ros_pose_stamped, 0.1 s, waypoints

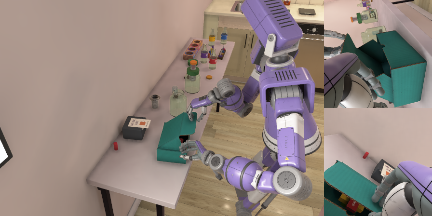R 363 12 193, 12 -1 -99, 99 0 12, 18, tips 15 30 124, 21 63 125, 4 64 125, -12 64 122. L 402 189 119, 90 -9 -42, 5 99 -11, 13, tips 15 -33 124, 21 -61 126, 4 -61 125, -12 -61 121. Base. Camera 309 1124 1023, 16 -81 -57, -98 -18 -2
right_pose: {position: {x: 0.3630, y: 0.0119, z: 0.1926}, orientation: {x: 0.706, y: 0.705, z: 0.042, w: 0.045}}
right_gripper: {position: 0.0181}
right_thumb: {thumb_x: 0.0151, thumb_y: 0.0303, thumb_z: 0.1242}
right_index: {index_x: 0.0213, index_y: 0.0633, index_z: 0.1250}
right_middle: {middle_x: 0.0040, middle_y: 0.0636, middle_z: 0.1251}
right_ring: {ring_x: -0.0122, ring_y: 0.0637, ring_z: 0.1216}
left_pose: {position: {x: 0.4022, y: 0.1886, z: 0.1186}, orientation: {x: -0.008, y: 0.843, z: -0.057, w: 0.534}}
left_gripper: {position: 0.0131}
left_thumb: {thumb_x: 0.0147, thumb_y: -0.0331, thumb_z: 0.1244}
left_index: {index_x: 0.0207, index_y: -0.0608, index_z: 0.1255}
left_middle: {middle_x: 0.0042, middle_y: -0.0615, middle_z: 0.1251}
left_ring: {ring_x: -0.0125, ring_y: -0.0613, ring_z: 0.1214}
base: {forward: 0.0000, left: 0.0000, turn_left: 0.000}

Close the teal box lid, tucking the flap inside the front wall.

right_pose: {position: {x: 0.3630, y: 0.0121, z: 0.1910}, orientation: {x: 0.706, y: 0.705, z: 0.042, w: 0.046}}
right_gripper: {position: 0.0178}
right_thumb: {thumb_x: 0.0154, thumb_y: 0.0300, thumb_z: 0.1241}
right_index: {index_x: 0.0214, index_y: 0.0630, index_z: 0.1251}
right_middle: {middle_x: 0.0039, middle_y: 0.0656, middle_z: 0.1261}
right_ring: {ring_x: -0.0122, ring_y: 0.0636, ring_z: 0.1216}
left_pose: {position: {x: 0.4148, y: 0.1904, z: 0.1244}, orientation: {x: -0.009, y: 0.875, z: -0.085, w: 0.477}}
left_gripper: {position: 0.0016}
left_thumb: {thumb_x: 0.0157, thumb_y: -0.0391, thumb_z: 0.1226}
left_index: {index_x: 0.0207, index_y: -0.0559, index_z: 0.1245}
left_middle: {middle_x: 0.0042, middle_y: -0.0581, middle_z: 0.1245}
left_ring: {ring_x: -0.0125, ring_y: -0.0585, ring_z: 0.1214}
base: {forward: 0.0003, left: -0.0004, turn_left: 0.000}
